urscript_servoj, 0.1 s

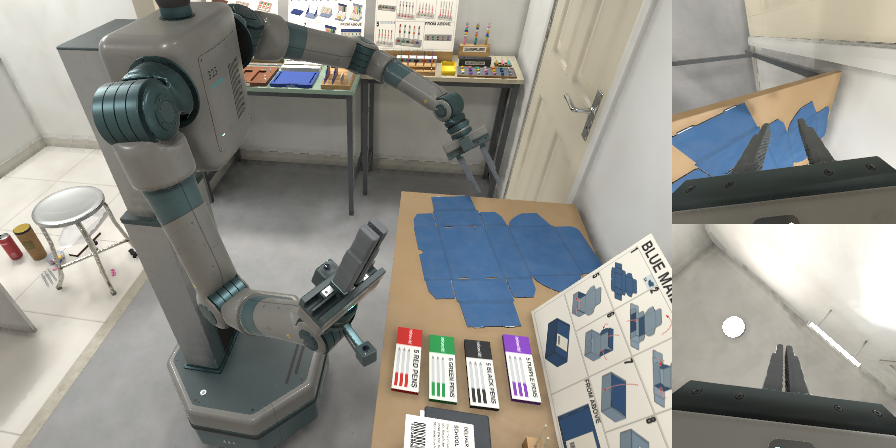R joints 8 3 29 115 -2 37 -3, 500 -464 1263, 31 -16 94, 54 84 -4, 5. L joints 60 48 -79 84 -109 36 -53, 765 281 854, 53 -37 -76, 84 13 53, 51. Torso joints 772. Base. Camera 540 -838 1590, -16 75 -64, 98 18 -4
servoj([0.1318, 0.0521, 0.4979, 2.0013, -0.0375, 0.6493, -0.0545]) # right
rq_move(245) # right
servoj([1.0505, 0.8444, -1.3705, 1.4587, -1.9076, 0.6332, -0.9267]) # left
rq_move(152) # left
set_torso([0.772])
set_base([0.000, 0.000, 0.0000])

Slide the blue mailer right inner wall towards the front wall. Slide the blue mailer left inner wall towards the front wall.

servoj([0.0692, 0.2251, 0.3661, 1.9712, -0.2235, 0.5937, -0.1121]) # right
rq_move(255) # right
servoj([1.0439, 0.8449, -1.3657, 1.4493, -1.9143, 0.6211, -0.9155]) # left
set_base([0.000, 0.000, -0.0004])
